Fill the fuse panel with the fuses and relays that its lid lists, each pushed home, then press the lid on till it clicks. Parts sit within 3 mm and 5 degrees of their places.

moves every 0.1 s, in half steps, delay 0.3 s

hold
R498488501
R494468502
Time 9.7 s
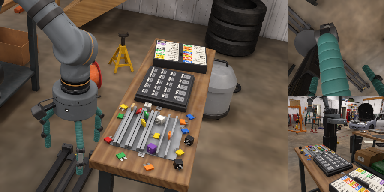C533 R475659427499600500598501479128e429552442

R490462501
R487466500
R490480501
hold
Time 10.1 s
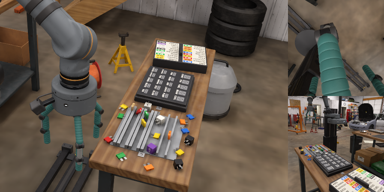C533 R475655428500600500598500479128e427551443

hold
hold
hold
B501500498
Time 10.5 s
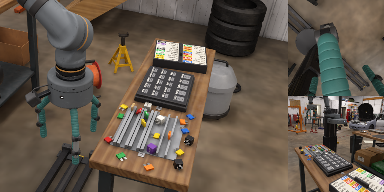C533 R473651428500600500598500479128e423550444

B504500493
B508500485
B513500478
B517500471
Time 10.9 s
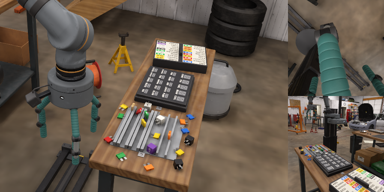C533 R473651428499600500598501479128e423551444

B522500464
B526501457
B530502450
B534503445
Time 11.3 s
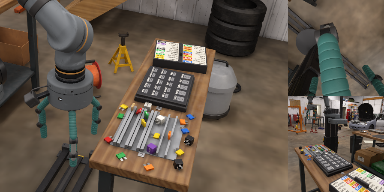C533 R473651426499600501596501471128e424551445

B539506440
B543509435
B546511431
B550514426
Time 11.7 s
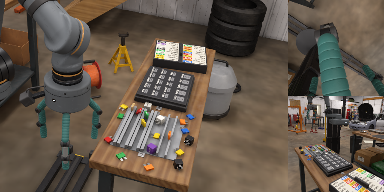C533 R472651424499600501590501457128e427551450

B552518424
B553522420
R499498502 B554526418
B553531417
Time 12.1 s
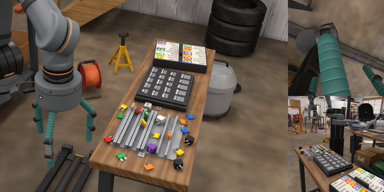C533 R467651424500600501581501441128e428551459

B552535417
B550537416
B547540417
B543542418
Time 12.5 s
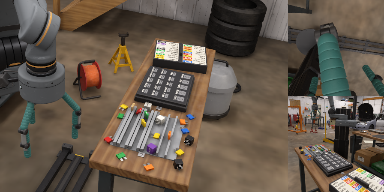C533 R455651431500600501561501421128e427551473

B539543421
B534543423
B530543426
B526542430
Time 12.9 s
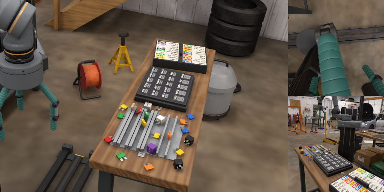C533 R440651442500600501540501408128e425551490

B522540434
B518536439
B514533444
B510530450
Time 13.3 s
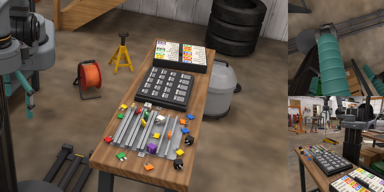C533 R424651456500600501518501402128e420551506

B508526456
B506521463
B504517469
B503513476
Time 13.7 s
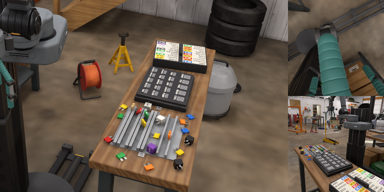C533 R410651468500600501502501400128e415551519

B502509484
B501505492
hold
hold
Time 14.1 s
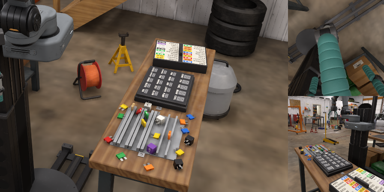C533 R403651474500600501493501400128e412550526

hold
R500506500
R501514502e500514500
R500526500e499530502
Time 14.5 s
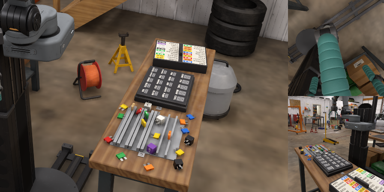C533 R402651475500600501492501400128e411550527

R500536500e499540502
R500544500e499542498
R500554500e500542494
R500550500e501542496
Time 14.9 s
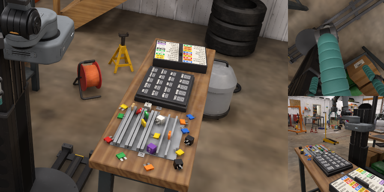C533 R402656475500600501493501400128e411554527

R500542500e500540500
R500538500e501540502
R500536500e501540502
R500538500e500540500
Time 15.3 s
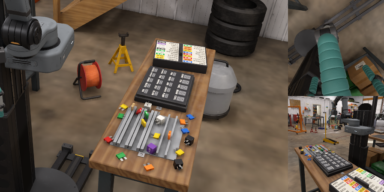C533 R403666475500600501493501400128e411563526

R500540500e500540500
R500540500e500540500
R500540500e500540500
R500538500e500540500
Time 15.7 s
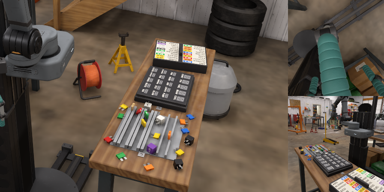C533 R403675475500600501493501400128e411572526

R500538500e501540502
R500542500e500542500
R500542500e500542500
R500540500e500542500
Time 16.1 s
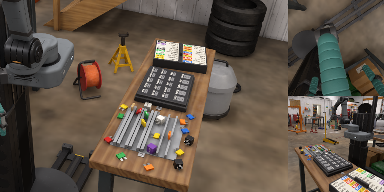C533 R402683475500600501492501400128e411580526

R500540500e500542500
R500540500e500542500
R500534500e499540504
R500524500e500534506
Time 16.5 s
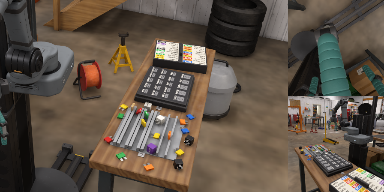C533 R402693475500600501492501400128e411589526

R500512500e501520504
hold
hold
hold
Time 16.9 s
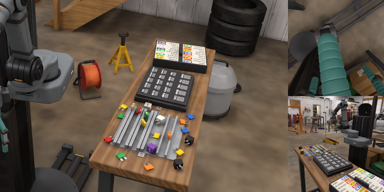C533 R402699475500600501492501400128e411598527

hold
R502500501
R513488502500502500500
R530476503500504500460
R566480505500506500460
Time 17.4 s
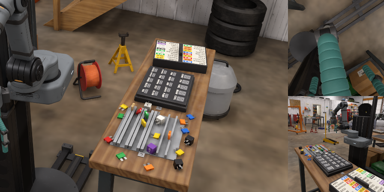C533 R402699475500600501492501400128e411599527

R598492508500510500460
R616504511500512500460
R618512510500512500460
R618518510500512500460
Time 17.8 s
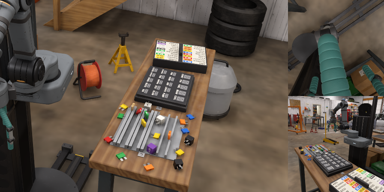C533 R410695476500600500490500401124e415598530

R618520510499512498460
R620520510501514498460
R620518510501514498463
R618518510499512498500
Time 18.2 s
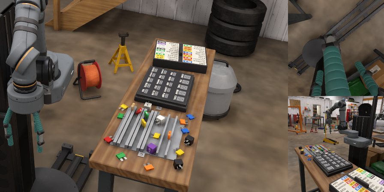C533 R435697478499600500481500402091e427598530

R618518510499512498500
R618518510499512498500
R618518510499512498500
R618520510499512498500
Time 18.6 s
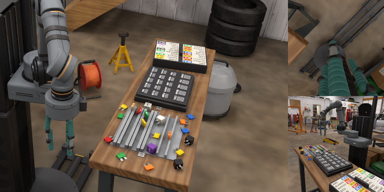C533 R461702480499600501471501404054e441599527

R618520510499512498500
R618518510499512498500
R620518510498512499500
R617520508498512499500
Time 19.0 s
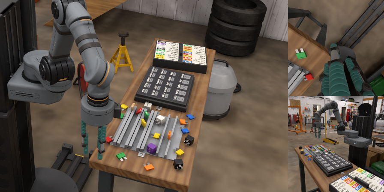C533 R484705482499600501463501407045e458603524

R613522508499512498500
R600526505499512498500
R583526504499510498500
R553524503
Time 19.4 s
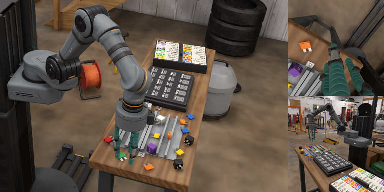C533 R513710485498600501453500412045e476611521

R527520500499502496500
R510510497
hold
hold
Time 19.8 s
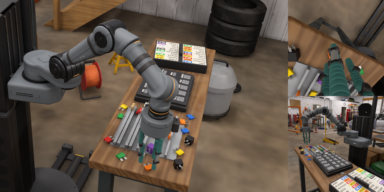C533 R531716486498600502447500415045e489620520

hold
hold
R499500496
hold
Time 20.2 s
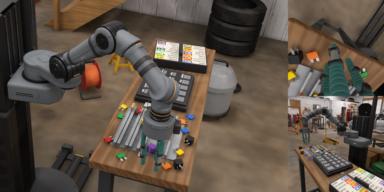C533 R532717486500600501447501415045e490621520

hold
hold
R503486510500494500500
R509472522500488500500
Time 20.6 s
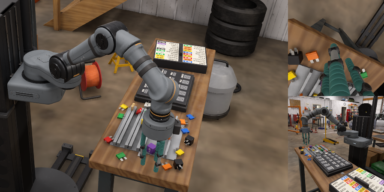C533 R532717486500600501447501415045e490621519

R523468549500472500500
R539470574498456501500
R547478592499448502500
R548484596501446502500
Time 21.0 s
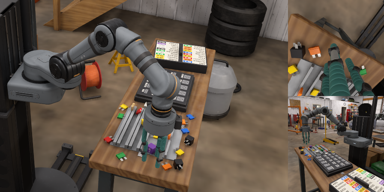C533 R533713489500600501453501412045e489619521

R550490596500444500500
R547494592500444500500
R540500584500452500500
R535506567502462499500
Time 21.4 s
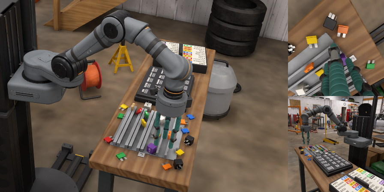C533 R543709509499600500491500400045e493617532

R523510541502476499500
R510512520502488499500
R502508508500494500500
hold
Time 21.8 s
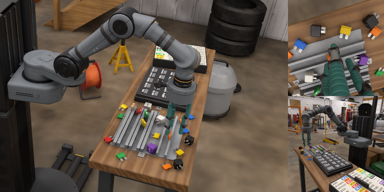C533 R552709525499600500524500403045e498617542

R501500502
hold
hold
hold
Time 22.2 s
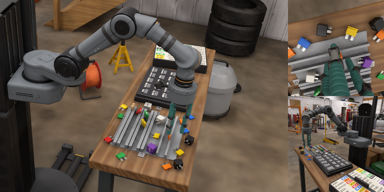C533 R553710527499600500528500404045e500618543

R499514498
R501528498502500499500
R501530498
R499522498
R498512501
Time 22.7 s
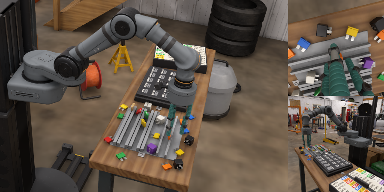C533 R553712527499600500528500404045e500618543

hold
hold
R502498499500500500478
hold
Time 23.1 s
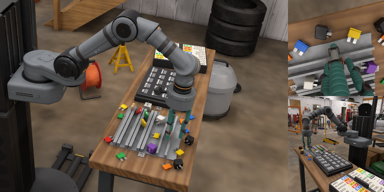C533 R553717527499600501528501404045e501619542

R500500500
hold
hold
hold
hold
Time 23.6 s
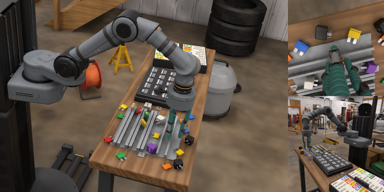C533 R553716527499600501528501404036e501620542

hold
hold
hold
hold
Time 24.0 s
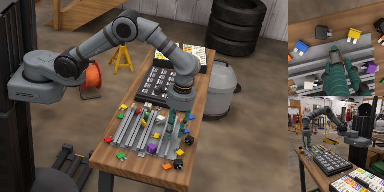C533 R553716527499600501528501404035e501619542

hold
hold
R502502501
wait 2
R500484500
R500466506
R502452535
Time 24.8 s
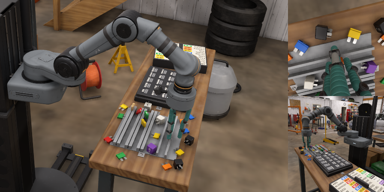C533 R553716527499600501528501404034e502620542

R503452572501500502500
R504464603499500504500
R504480618499500504500
R505488626501500504500
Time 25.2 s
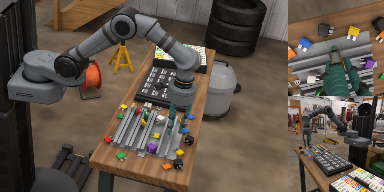C533 R553710529499600501528501404034e499617545

R503492627501500504500
R503494627501500504500
R504496624501500504500
R505498626503500503500
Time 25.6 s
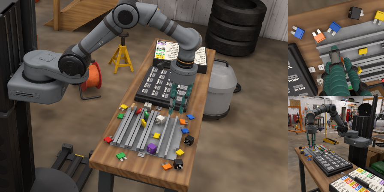C533 R554704554497600501528501404034e500614559

R504500624503500503500
R504504610
R503508591502500501500
R502514562502500501500
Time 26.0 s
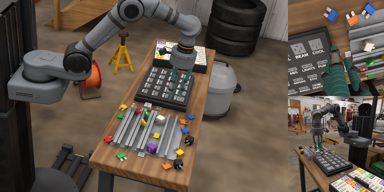C533 R555703581494600501528503404034e502614574

R502516533
R502510512
hold
hold
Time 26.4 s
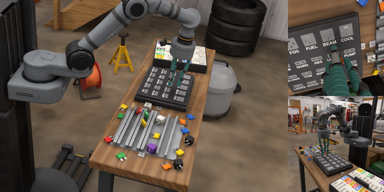C533 R555705601492600502527504404034e505617586

hold
hold
R500502500
R499504498501498502500
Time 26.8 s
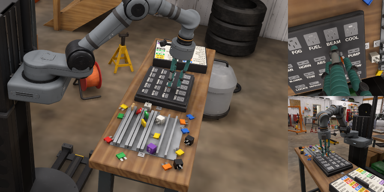C533 R556706603492600502527504404034e506618587

R499508498
R499510498
R500510500
R500510500
R500510500
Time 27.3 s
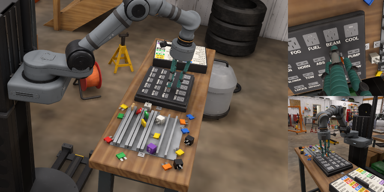C533 R555707602491600502528505404034e506619586

R500510500
R500514500
R500518500
R500518500
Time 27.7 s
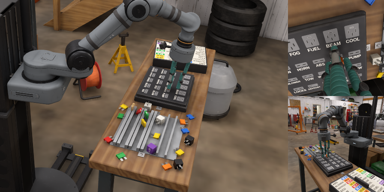C533 R555709602492600503528505404034e507619586

R500520500
R500524500
R500524500
R500524500
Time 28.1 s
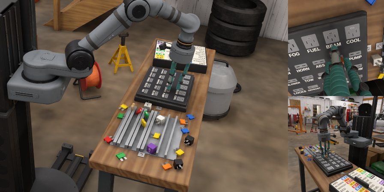C533 R555710602492600503528505404034e507619586

hold
hold
R500508500
R500502500500498500510
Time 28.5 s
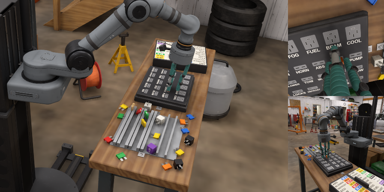C533 R555711602492600503528505404034e508620586

R500500500500498500506
hold
hold
hold
hold
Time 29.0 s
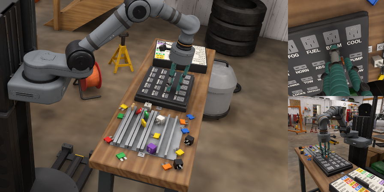C533 R555712602491600503529505404041e507620586

R499480498
R493462492500500500504
R469462461499502498500
R443476428499502496500
